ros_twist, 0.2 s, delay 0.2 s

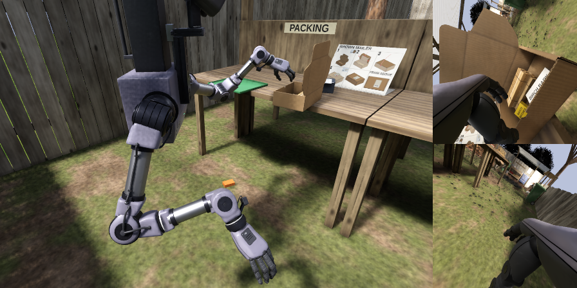R 360 -410 649, 7 0 -100, 74 -67 5, 96, tips 15 -12 123, 26 105 124, 5 106 125, -16 106 122, -40 102 103. L 614 567 979, 46 37 -81, -76 63 -14, 62, tips 15 -9 124, 24 -85 125, 5 -86 125, -11 -40 66, -27 -37 59. Base. Camera 277 -893 1332, -6 88 -48, 100 5 -3

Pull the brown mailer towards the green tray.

right_twist: {linear: {x: 0.000, y: 0.000, z: 0.000}, angular: {x: 0.00, y: 0.00, z: 0.00}}
right_gripper: {position: 0.096}
right_thumb: {thumb_x: 0.000, thumb_y: 0.000, thumb_z: 0.000}
right_index: {index_x: 0.000, index_y: 0.000, index_z: 0.000}
right_middle: {middle_x: 0.000, middle_y: 0.000, middle_z: 0.000}
right_ring: {ring_x: 0.000, ring_y: 0.000, ring_z: 0.000}
right_little: {little_x: 0.000, little_y: 0.000, little_z: 0.000}
left_twist: {linear: {x: 0.010, y: 0.016, z: -0.048}, angular: {x: 0.00, y: 0.00, z: 0.00}}
left_gripper: {position: 0.039}
left_thumb: {thumb_x: 0.000, thumb_y: -0.033, thumb_z: 0.000}
left_index: {index_x: -0.003, index_y: 0.035, index_z: 0.000}
left_middle: {middle_x: 0.000, middle_y: 0.037, middle_z: 0.000}
left_ring: {ring_x: 0.000, ring_y: 0.000, ring_z: 0.000}
left_little: {little_x: 0.000, little_y: 0.000, little_z: 0.000}
cmd_vel: {linear: {x: 0.000, y: 0.000}, angular: {z: 0.00}}
